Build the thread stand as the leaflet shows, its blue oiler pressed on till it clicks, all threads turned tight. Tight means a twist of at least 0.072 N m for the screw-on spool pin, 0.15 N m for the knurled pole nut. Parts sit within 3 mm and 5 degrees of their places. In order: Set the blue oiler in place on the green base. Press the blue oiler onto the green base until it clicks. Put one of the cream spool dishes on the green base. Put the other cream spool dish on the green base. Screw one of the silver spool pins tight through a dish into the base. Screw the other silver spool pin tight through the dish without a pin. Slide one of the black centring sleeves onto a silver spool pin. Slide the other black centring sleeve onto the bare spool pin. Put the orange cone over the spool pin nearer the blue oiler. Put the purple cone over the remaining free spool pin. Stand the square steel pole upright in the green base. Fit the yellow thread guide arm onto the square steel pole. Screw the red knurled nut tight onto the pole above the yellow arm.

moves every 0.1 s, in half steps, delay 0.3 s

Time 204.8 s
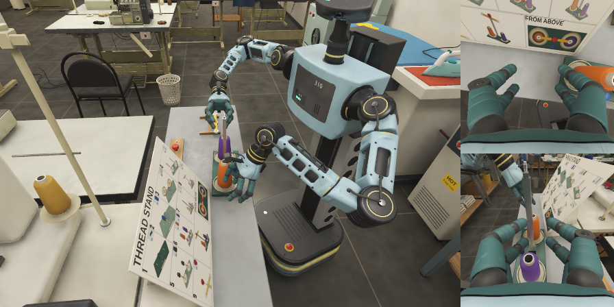C541 R487637454506539408400499494028t518478631i519522631m481522631r481478631e520608572 L503656386456589491479499598061t519539631i519461631m481461631r481539631e587630348

R434522620604502507500
R462530626602500507500
R490542628598498508500
R510550629588498507500
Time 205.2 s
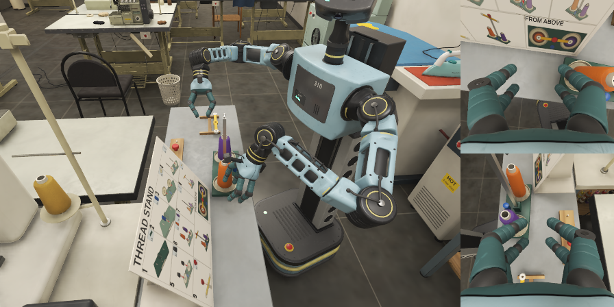C541 R470640476503588452400500493028t518478631i519522631m481522631r481478631e511615563 L503656386456589491479499598061t519539631i519461631m481461631r481539631e587630347

R528560625562498505500
R541568621536500503500
R554578615
R560582604
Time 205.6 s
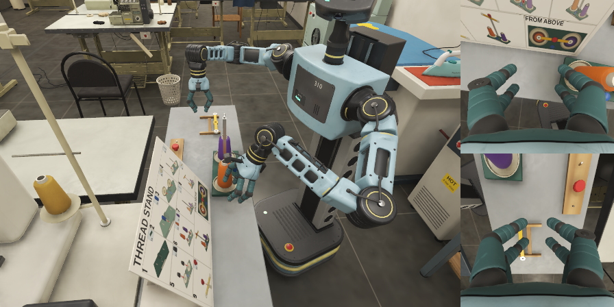C541 R470648496501600493400500492028t518478631i519522631m481522631r481478631e510613563 L503656385456589491479499598061t519539631i519461631m481461631r481539631e587630347

R557588583
R546588561
R529574537
R514554516
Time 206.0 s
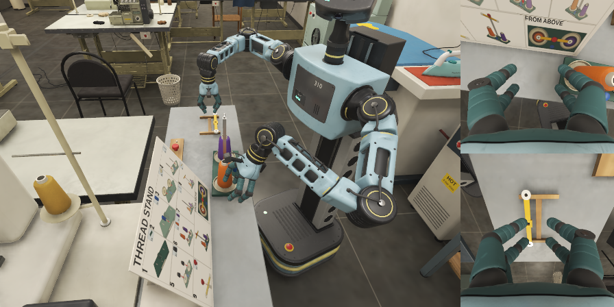C541 R481665516500600500400500492028t518478631i519522631m481522631r481478631e526597575 L503656386456589491479499598061t519539631i519461631m481461631r481539631e587630347

R505530505
R504514501
hold
hold
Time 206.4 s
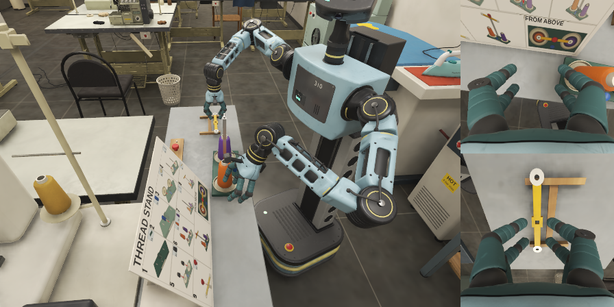C541 R483674520500600500400500492028t518478631i519522631m481522631r481478631e528594576 L503656386456589491479499598061t519539631i519461631m481461631r481539631e587630348

hold
R501514496
R501530494
R501542496
R502540498
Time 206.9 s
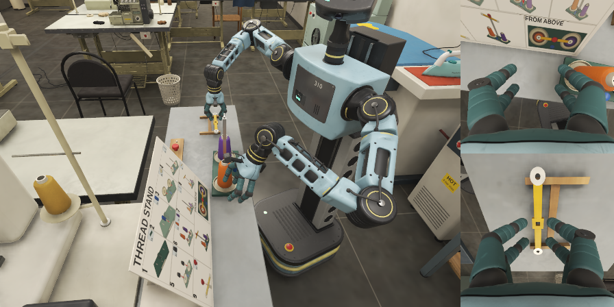C541 R483675520500600500400500492028t518478631i519522631m481522631r481478631e528594576 L503656386456589491479499598061t519539631i519461631m481461631r481539631e587630348

R502526500
hold
hold
Rt500505500i500496500m500494500r500505500
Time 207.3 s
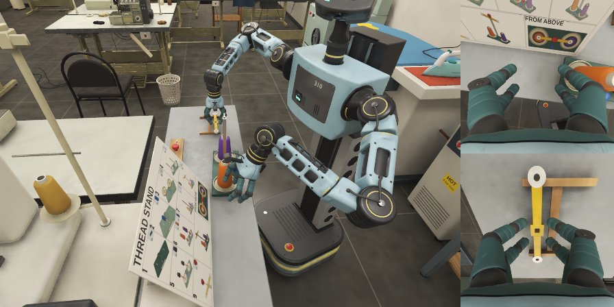C541 R483682519500600500400500492028t518478631i519522631m481522631r481478631e526598575 L503656386456589491479499598061t519539631i519461631m481461631r481539631e587630348

hold
Rt500505500i500496500m500494500
Rt500505500i500496500m500494500r500505500
Rt500505500i500496500m500494500r500505500
